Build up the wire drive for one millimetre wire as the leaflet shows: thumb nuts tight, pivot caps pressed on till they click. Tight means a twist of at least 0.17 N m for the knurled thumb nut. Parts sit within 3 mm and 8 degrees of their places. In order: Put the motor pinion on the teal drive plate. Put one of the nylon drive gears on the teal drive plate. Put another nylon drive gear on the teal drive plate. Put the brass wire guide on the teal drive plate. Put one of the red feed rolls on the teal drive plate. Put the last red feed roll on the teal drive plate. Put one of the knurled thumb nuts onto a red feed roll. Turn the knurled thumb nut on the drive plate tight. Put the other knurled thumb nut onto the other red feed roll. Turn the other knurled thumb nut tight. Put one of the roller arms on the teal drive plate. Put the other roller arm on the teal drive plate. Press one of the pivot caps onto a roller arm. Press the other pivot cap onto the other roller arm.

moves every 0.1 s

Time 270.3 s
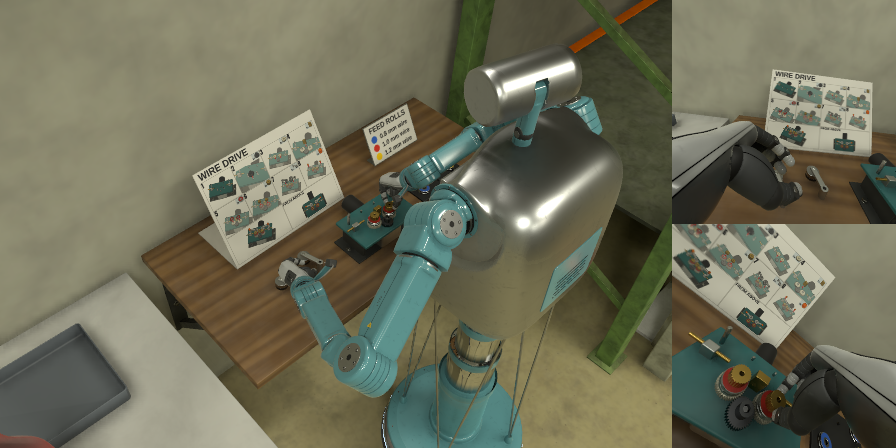C547 R535838585500600500443500582006t507531623i516561625m507544567e609781606 L477827515534567566589500454022t515471625i524434626m506435626e510769410

hold
Rm500500497
Rt509518495i503483494m500500499
Rt501502500i500498500m500500501
Rt500499500i500501500m500500502
Rt500499500i499501500
Rt501498499i500501499
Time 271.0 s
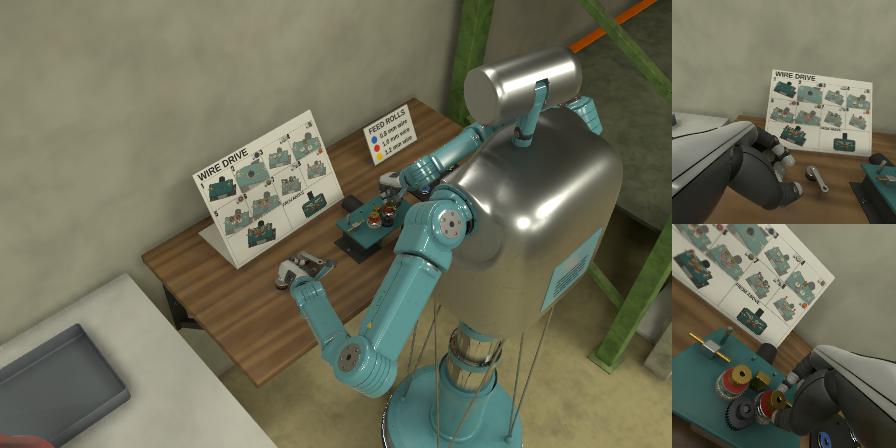C547 R534838585500600500443500582010t506529624i516564626m507544566e609781606 L477827515534567566589500454022t515471625i524434626m506435626e510769410

Rt501498500i500501500
Rt504492500i500507499m500500502
Rt506493501i499508500m500501503
Rt506496501i499506500m500501504
Ri500501501m500500505
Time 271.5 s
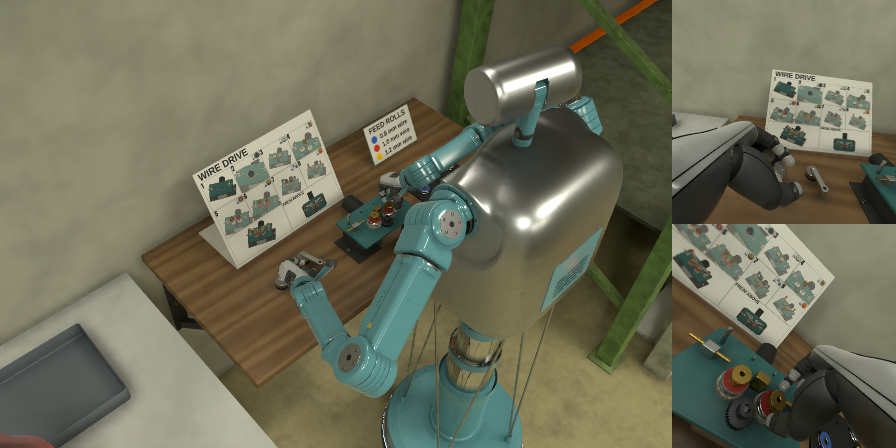C547 R535838585500600500443500582021t512522624i515572625m507545569e609781606 L477827515534567566589500454022t515471625i524434626m506435626e510769410

Rt503501500i500499500m499499505
Rt502501500m499500502
Rm500500502
Rm500500501
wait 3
R499500499
R498500498
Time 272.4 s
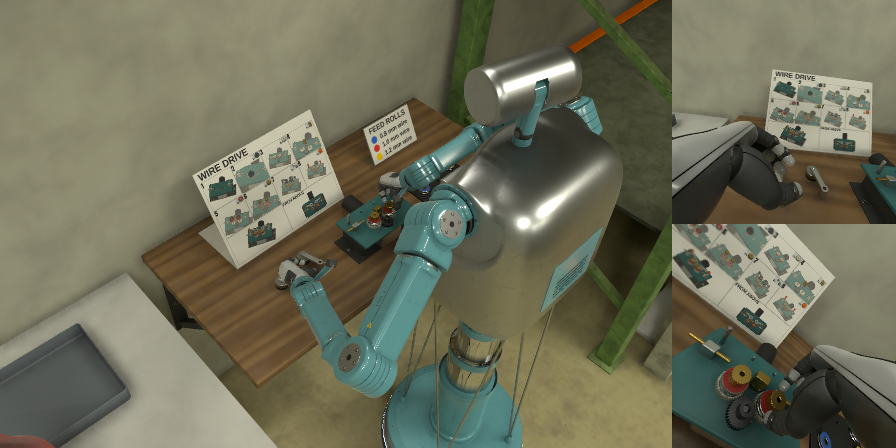C547 R535838585500600500443500582019t515523624i515571625m506544574e609781606 L477827515534567566589500454022t515471625i524434626m506435626e510769410

R498500497
hold
hold
R500499500500498500500
R500499500500489500500t500502500i500498500
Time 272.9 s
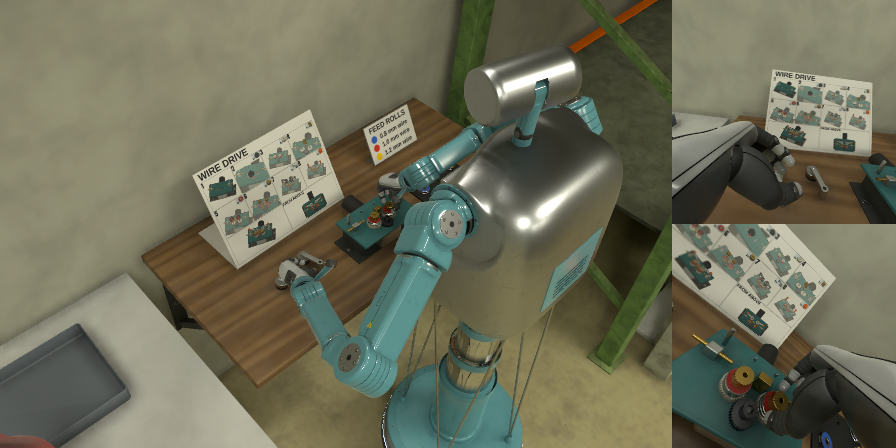C547 R534838584500600500443500582019t515523624i515571625m506544574e608781605 L477827515534567566589500454022t515471625i524434626m506435626e510769410

R500500500500478500500t501508499i501493499m500500498e512487515
R501501501500467500500t500502500i500498500m500499500
R501500501500463500500t501508498i501492498m500500498
R500499501500475500500t499496501i499503501m500500501
R500499500
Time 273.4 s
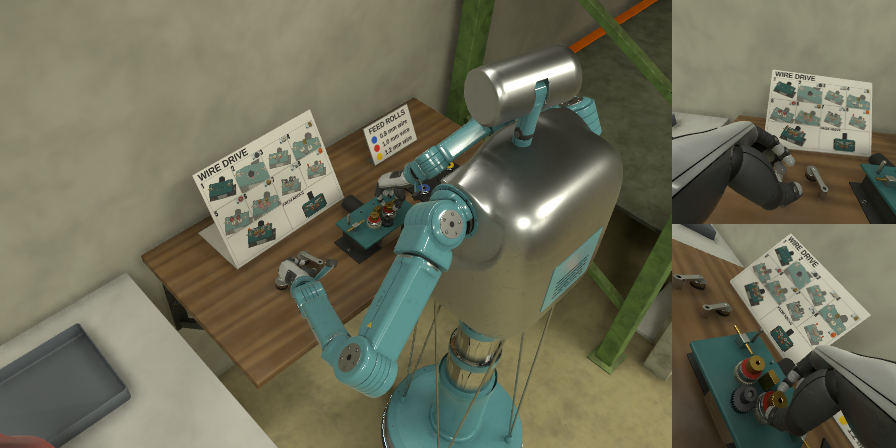C547 R534838584500600501412500548011t516528624i516565624m506543573e615774613 L477826515534567566589500454022t515471625i524434626m506435626e510769410

Rt499495501
hold
Rt500499500
Rt500507500i500493500
R501501501499500500500
R502501502i500493500
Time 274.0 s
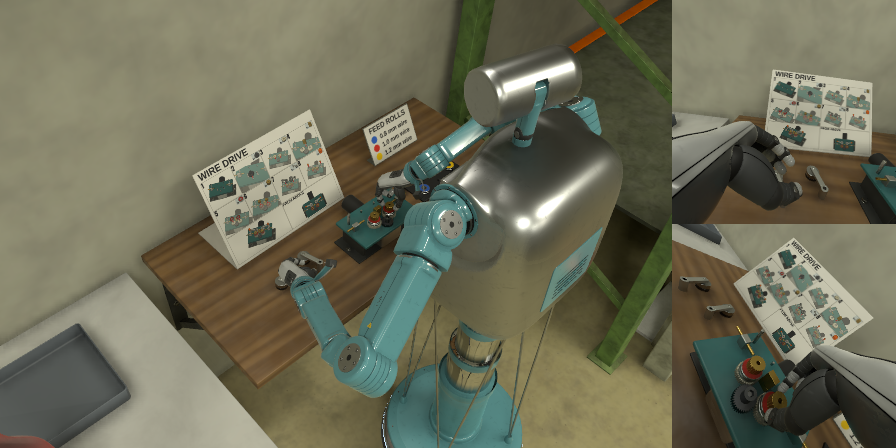C547 R534838584500600500410500545014t515526625i515567626m506543574e616774614 L477827515534567566589500454022t515471625i524434626m506435626e510769410

Rt500501500i500495500
R501501501500502500500t501513496i502486495m500500499
R500501501500504500500t502525491i504474489m500500497
R501501500500511500500t504534485i507467483e495504496
R501500500500521500500i507468485m500500497
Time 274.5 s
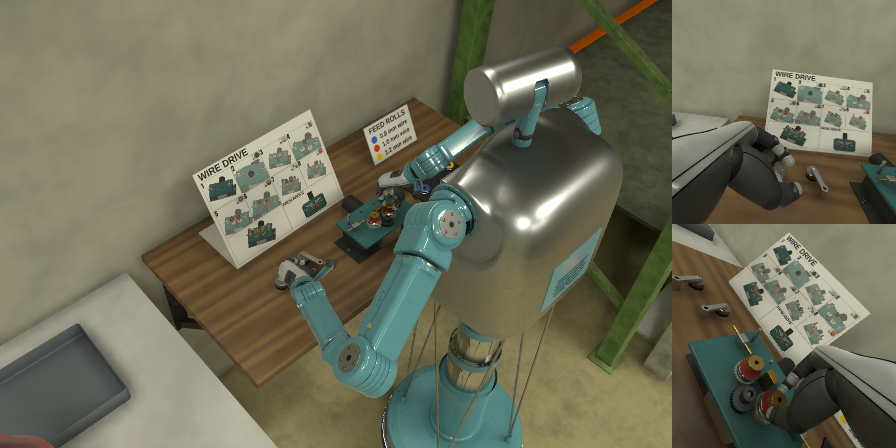C547 R534838584500600499414500551009t514529624i515562625m506544572e616775613 L477827515534567566589500454022t515471625i524434626m506435626e510769410

R501500500500528500500m500500497
R501500501500530500500i506468485m500500497
R502500502501524499500m500500497
R503500503501514499500
Rt510531487m500500497e496499499
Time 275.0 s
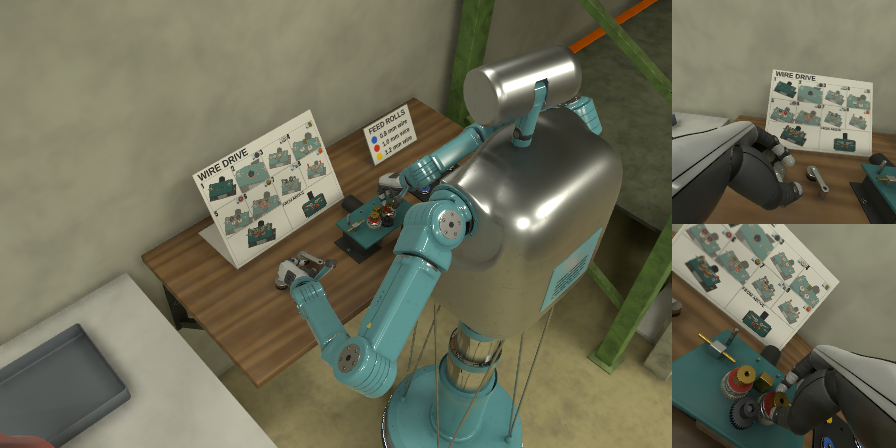C547 R534838584499600499440500580007t510531624i517562626m506544568e609781606 L477827515534567566589500454022t515471625i524434626m506435626e510769410

hold
hold
R502500502500506499500t510532486m500500497
R502500501500511499500
R501500501500512500500
